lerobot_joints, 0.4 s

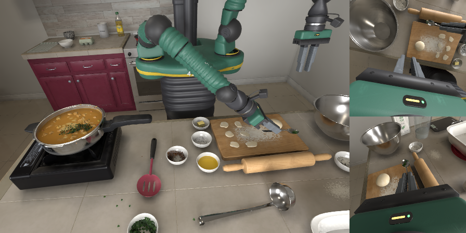R joints -7 69 41 84 -136 -12 -110, 503 286 123, 10 78 -62, 99 -11 2, 6. L joints 51 4 4 121 7 50 -51, 328 439 285, 14 0 -99, 0 -100 0, 22. Torso joints 796. Base. Camera 1044 -106 626, -80 1 -60, 5 100 -5
{"right_j1.pos": -7.3, "right_j2.pos": 68.6, "right_j3.pos": 41.2, "right_j4.pos": 83.7, "right_j5.pos": -136.0, "right_j6.pos": -12.1, "right_j7.pos": -109.9, "right_grip.pos": 5, "left_j1.pos": 50.6, "left_j2.pos": 4.0, "left_j3.pos": 4.5, "left_j4.pos": 120.9, "left_j5.pos": 7.1, "left_j6.pos": 49.5, "left_j7.pos": -50.7, "left_grip.pos": 20, "t1.pos": 795.9, "forward.pos": 0.0, "left.pos": 0.0, "turn_left.pos": 0.0}

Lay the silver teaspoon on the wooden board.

{"right_j1.pos": -5.4, "right_j2.pos": 80.0, "right_j3.pos": 48.4, "right_j4.pos": 79.6, "right_j5.pos": -138.2, "right_j6.pos": -13.1, "right_j7.pos": -119.2, "right_grip.pos": 0, "left_j1.pos": 50.6, "left_j2.pos": 3.9, "left_j3.pos": 4.5, "left_j4.pos": 121.0, "left_j5.pos": 7.1, "left_j6.pos": 49.5, "left_j7.pos": -50.7, "left_grip.pos": 20, "t1.pos": 796.1, "forward.pos": 0.0, "left.pos": 0.1, "turn_left.pos": 0.0}
